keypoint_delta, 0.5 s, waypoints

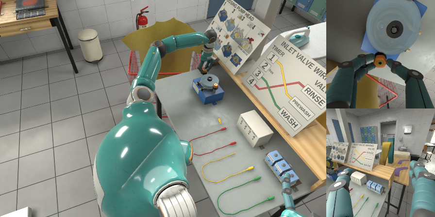R 404 623 220, 66 7 74, 75 -4 -66, 126, tips 0 -75 146, 12 74 147, -12 74 147. L 247 912 1089, -1 100 1, -76 0 -65, 23, tips 0 21 145, 12 -21 146, -12 -18 146. Base. Camera 1050, -1 76 65, 100 1 0

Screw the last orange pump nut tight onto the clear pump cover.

R500500500 L501500499540500474461500525t500506500i500496500m500493500 B500500500
